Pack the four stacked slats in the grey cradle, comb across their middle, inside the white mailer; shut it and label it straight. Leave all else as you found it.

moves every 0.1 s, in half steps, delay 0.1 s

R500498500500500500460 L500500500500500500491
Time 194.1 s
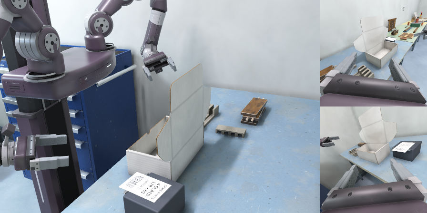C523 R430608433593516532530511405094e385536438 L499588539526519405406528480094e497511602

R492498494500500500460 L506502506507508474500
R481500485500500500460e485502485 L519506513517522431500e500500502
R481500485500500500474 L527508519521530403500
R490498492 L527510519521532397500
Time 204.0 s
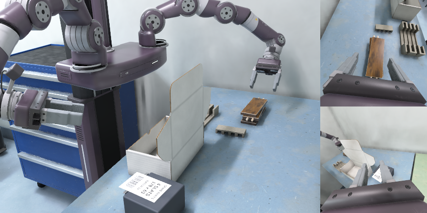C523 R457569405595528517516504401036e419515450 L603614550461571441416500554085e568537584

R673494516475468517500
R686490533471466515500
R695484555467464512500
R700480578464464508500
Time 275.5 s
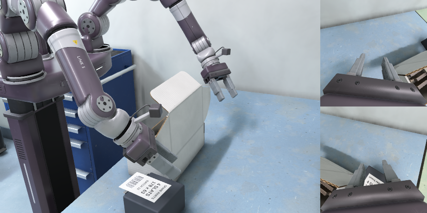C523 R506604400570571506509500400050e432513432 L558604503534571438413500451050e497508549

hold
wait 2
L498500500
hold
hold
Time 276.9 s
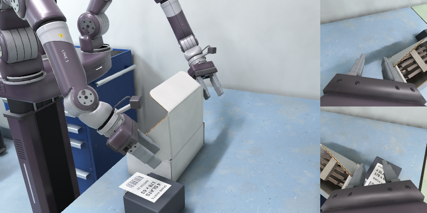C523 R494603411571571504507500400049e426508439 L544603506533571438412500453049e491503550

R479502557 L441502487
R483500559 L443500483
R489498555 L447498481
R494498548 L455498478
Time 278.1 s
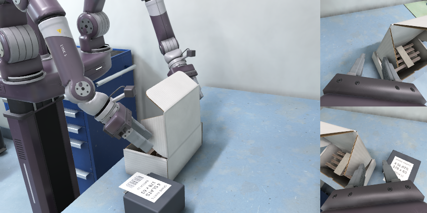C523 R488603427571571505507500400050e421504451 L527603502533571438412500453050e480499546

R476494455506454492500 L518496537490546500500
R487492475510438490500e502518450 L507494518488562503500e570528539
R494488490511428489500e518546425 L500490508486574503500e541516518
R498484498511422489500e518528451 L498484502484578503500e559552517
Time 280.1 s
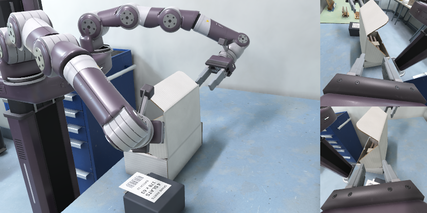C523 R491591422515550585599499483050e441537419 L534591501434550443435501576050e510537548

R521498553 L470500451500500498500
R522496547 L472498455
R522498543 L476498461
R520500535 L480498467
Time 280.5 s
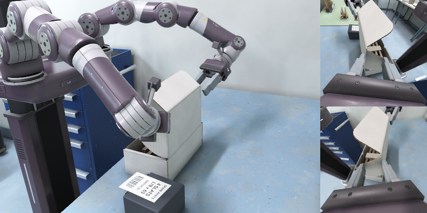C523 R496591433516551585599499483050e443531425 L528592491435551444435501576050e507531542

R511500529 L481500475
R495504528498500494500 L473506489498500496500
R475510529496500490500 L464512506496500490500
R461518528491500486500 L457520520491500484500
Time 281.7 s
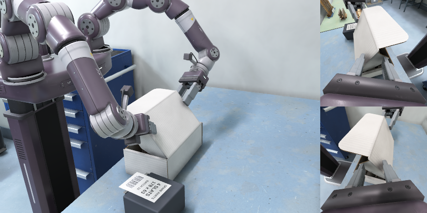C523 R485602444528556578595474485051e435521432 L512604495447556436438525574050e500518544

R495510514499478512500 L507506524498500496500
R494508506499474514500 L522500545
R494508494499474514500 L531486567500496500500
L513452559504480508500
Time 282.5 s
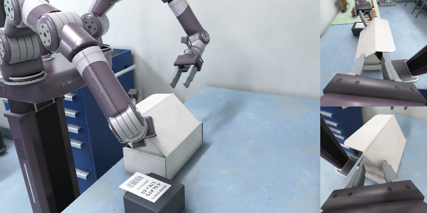C523 R483605445507558581598482505051e441526432 L510589506460556428420517557050e495504555

L404452421507470514500
R500500500 L402472415507474514500
L402486413505476512500
Re502504500 L406500414502480510500e447478448
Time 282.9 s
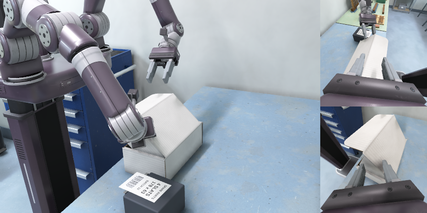C523 R483605444507558581598482505050e441527432 L491580489471557423408506539050e477488548

L412508422502482510500
L425510436502486508500
L442510451502490504500
L465504472
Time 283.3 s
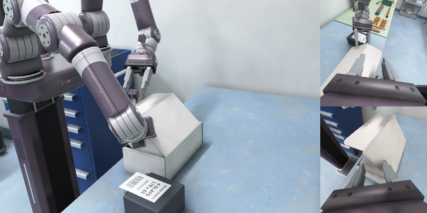C523 R483605444507558581598482505050e441527432 L474582474477558422404500528050e467485538

hold
hold
hold
hold
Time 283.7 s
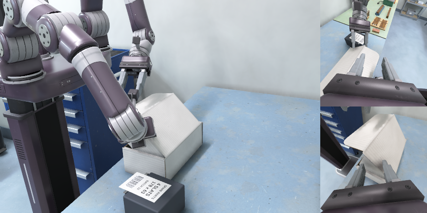C523 R484605444507558581598482505050e441527432 L472583471478558421404500527050e464486535

L490520508500502500500
L481542517500504500500
L477550521500504500500
L479548519500504500500
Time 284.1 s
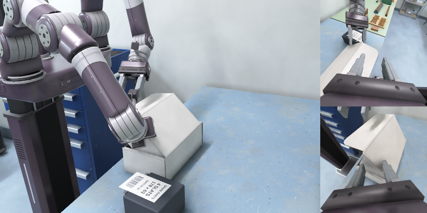C523 R483605444507558581598482505050e441527432 L469588473477558422404500529050e465489534

L489542511e516540491
L500534502
L506528500500500500500
L510524498
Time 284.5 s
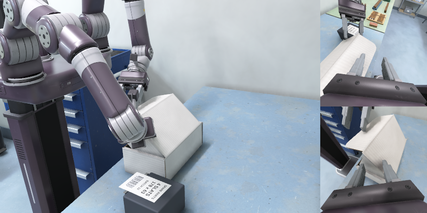C523 R483605444507558581598482505050e441527432 L468597475475558422405500530049e469496532

L512522495
L514520493
L516518493
L518516491
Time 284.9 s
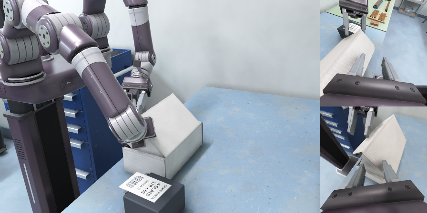C523 R483605444507558581598482505050e441527432 L470602473475557422405500530049e472501530

L520514491
R498500502 L518514491
R496506504502504506500 L510524496
R496514506504506510500 L498538502
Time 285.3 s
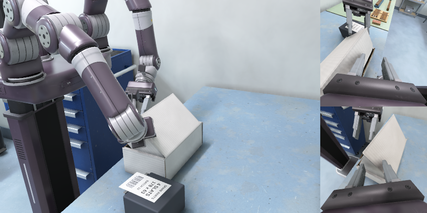C523 R483605444507558581598483504050e441527432 L474605471475557422405500530049e475505528

R498516506509504514500 L492544506
R498514504509502514500 L488540509
R498508502504500510500 L487518511
L486488509
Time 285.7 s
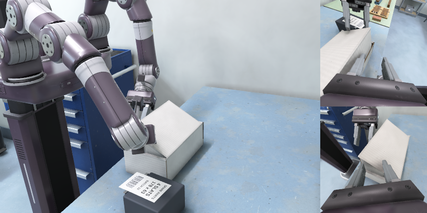C523 R483609445504554584600492501050e442532431 L472614472475557422405500530050e475513528

L492452506
R498500504500500500500 L500428502
L520424491
L537438482
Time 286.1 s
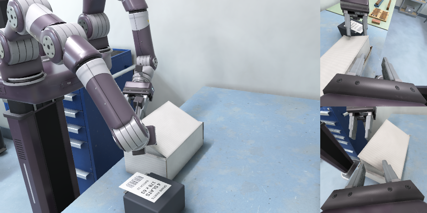C523 R483609445503554584600492501050e443533431 L472604473476558422404500530050e471505531

R498500502 L541476480
L533516482
L516532493500504500500
R496498498 L498532504500508500500
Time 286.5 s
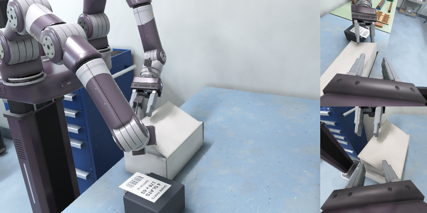C523 R483609445503554584600492501050e443533431 L479601469475558422405500530050e473503531

R489486471 L489534511498510500500
R483472443502504502500 L487540511500512500500
R483470443515530511500 L489542511500514500500
R484476455527558523500 L490540508500514500500
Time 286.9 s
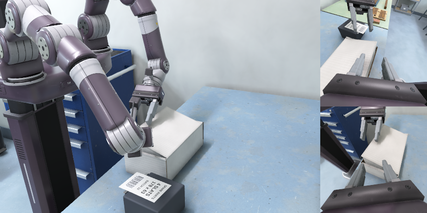C523 R481605437506552585600494497050e441533427 L478609470468557424408500538050e477510529

R476484459533574528500 L494536508500512500500
R468492456533578528480 L494532508502510500500
R460502456533576528500 L488524509
R458512456535576528500 L484514509
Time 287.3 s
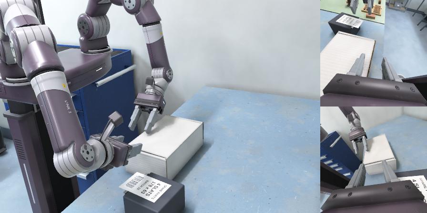C523 R475603427543536583583520448033e428532419 L476616471462557427411500546050e481517527

R462524460535576528500 L488506509
R468532462534576530500
R480538465534576530500
R492542468533576528500
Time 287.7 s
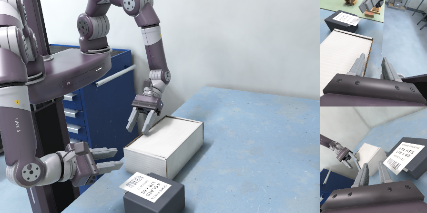C523 R468609417577530556537551422030e414531415 L474618472462558427411500546050e481519527

R505544472531570527500
R511542475527560525500
R507526486515536515500
R504508496504514506500
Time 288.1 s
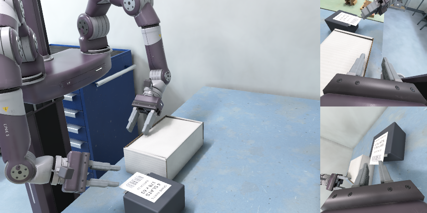C523 R469618411590536523489571430030e409532417 L475618472462558427411500546050e481519527

hold
hold
hold
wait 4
R498500504520502495500 L512472505502504498500
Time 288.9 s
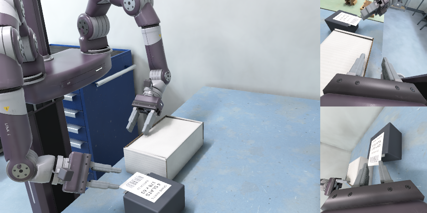C523 R469619411590537521487571431030e410532417 L475618472462558427411500546050e481518527

R496504504540506490500 L531448513506508496500
R492506504547508488500 L563444521510512494500
R492506502547510488500 L594454529512516493460
R494504502547510488500 L614466533510516494460
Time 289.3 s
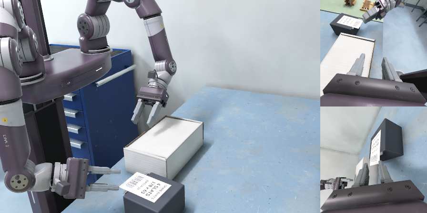C523 R468620411593527525489586450030e409539414 L482610475460561432414500550050e482511530

R494504502547508488500 L618474534510512494465
R492504502547508488500 L612478535508510494500
R494504502543508488500 L602480531508510494500
R506502504532508490500 L585484526506508496500
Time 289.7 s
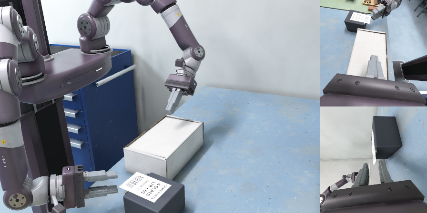C523 R467621411596509526495599484030e406550412 L506604481457567440419500558000e491511535

R518502507518504495500 L567488521506506498500
R526500509 L539494514
R528498509 L514498505500500498500
R520496507 L500498502
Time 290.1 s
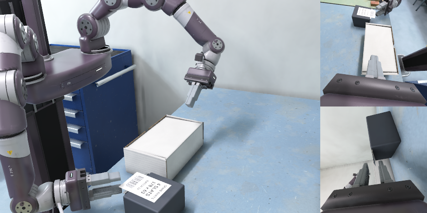C523 R470622411597500524500600500030e409555413 L520602485455571445422499562000e497516537

R508496504500502500470
R502498502
hold
hold
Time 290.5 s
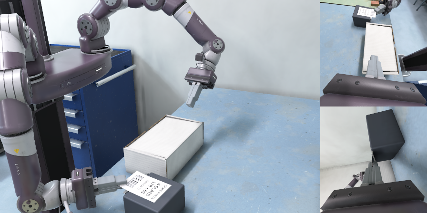C523 R473622412597501523499600500000e411555414 L520602485456571445422500562000e497516537

hold
hold
hold
hold
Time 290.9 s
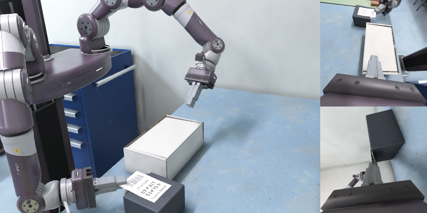C523 R473622412597500523499600500000e411555414 L520602485456571445422500562000e497516537

R500496502
R500486502
R500474502
R500464502
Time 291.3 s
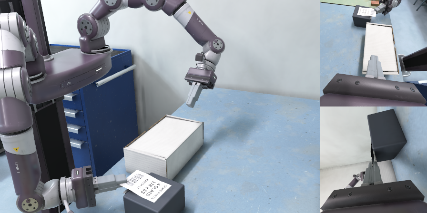C523 R473620412597501523499600500000e411554413 L520602485456571445422500562000e497516537

R498458506
R501450514500498500500
R505446528500496498500
R511452552500496498500
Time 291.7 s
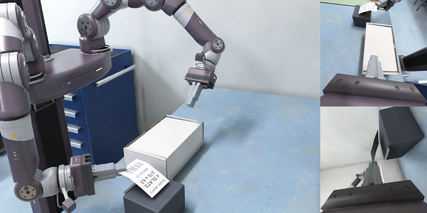C523 R474611414597501524499600500000e412545414 L520602485456571445422500562000e497516537

R516462575
R520470587500496500500
R520478591
R519484593
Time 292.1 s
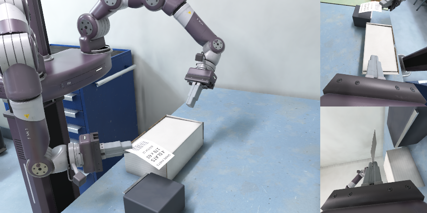C523 R478604429597501526499600500000e417536419 L520602485456571445422500562000e497516537

R518488591500498498500
R520492591500496498500
R520496591
R520500591
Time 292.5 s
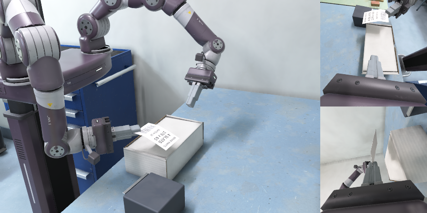C523 R482602449596500527500600500000e427534428 L520602485456571445422500562000e497516537

R520506591500498500500
R520512587
R518518581500496500500
R513524561
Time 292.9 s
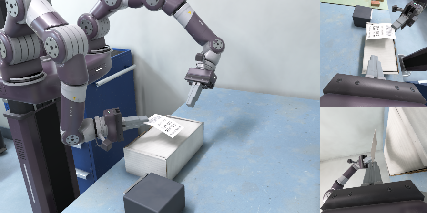C523 R487604467596500528500600500000e439536443 L520602485456571445422500562000e497516537

R508528538
R503520518
hold
hold
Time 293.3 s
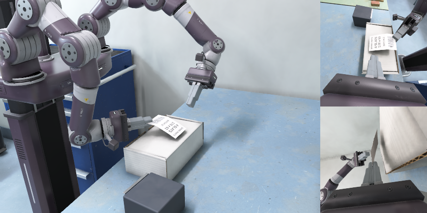C523 R489609475596500529500600500000e445542452 L520602485456571444422500562000e497516537

hold
hold
hold
hold
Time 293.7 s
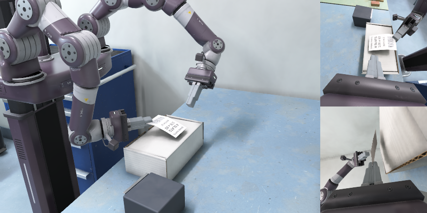C523 R489608475596500529500600500000e445542452 L520602485456571444422500562000e497516537

R496500498
hold
hold
hold
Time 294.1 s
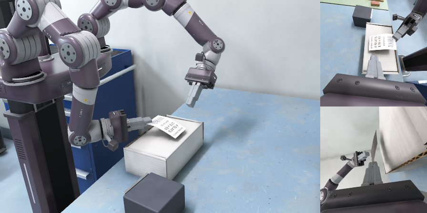C523 R489609474596500529500600500000e444542452 L520602485456571444422500562000e497516537

R488500501 L487508481
R478504501500502500500 L474520457
R480510501 L461526438
R488512499 L452528428
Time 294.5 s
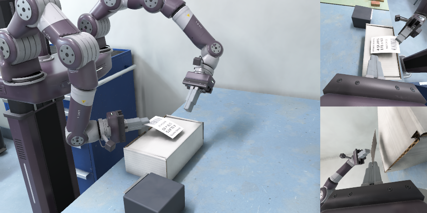C523 R486610475596501528499600500000e443543451 L517605479456571445422500562000e496517534

R494516500 L453532430
R496516502 L459536438
R498510502 L474534457
L485532475
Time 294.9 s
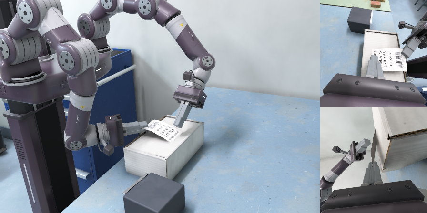C523 R486613474596500528500600500000e443546451 L508612465456571445422499562000e493522525

L492528490
L496520498
L498510502
R498498502500498500513
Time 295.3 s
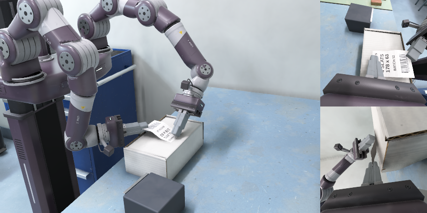C523 R486613474596500528500600500000e443547451 L507617463456571445422500562000e492527522

hold
R498498502
hold
hold
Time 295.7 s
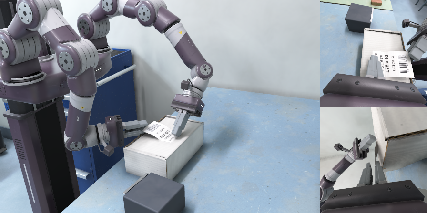C523 R485613474596500529499600500013e443547450 L507617463456570444422500562000e492527522

hold
R498498500500500500487
hold
hold
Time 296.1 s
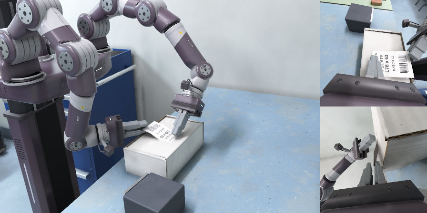C523 R485613474596501529499600500000e443547450 L507617463456570444422500562000e492527522

R498498502
hold
hold
hold
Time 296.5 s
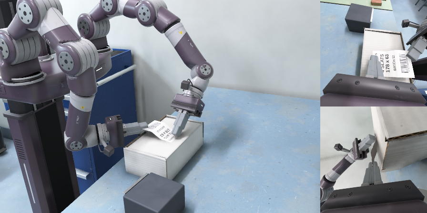C523 R486613474596501529499600500000e443547450 L507617463456570444422500562000e492527522

hold
L500496502
L500482502
L509472516
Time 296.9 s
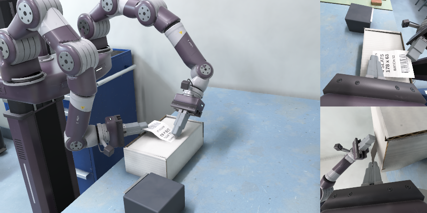C523 R486613474596501529499600500000e443547450 L507617463456571445422500562000e492527522

L524474545
L537488566
L542502572
L533512558
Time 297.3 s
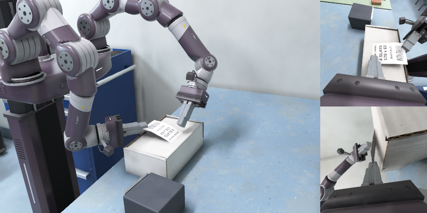C523 R485613474596500529499600500000e443547450 L513613472456571444421500562000e495523528

L520518533
L505520514
L498516504
R500494500 L498508502
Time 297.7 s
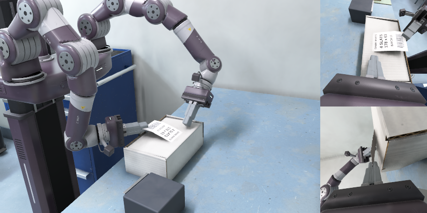C523 R486613474596501529499600500000e443547450 L516617479456570444422500562000e498527532

R502488500
R506482498 L498502502502500500500
R508478496
R510478494
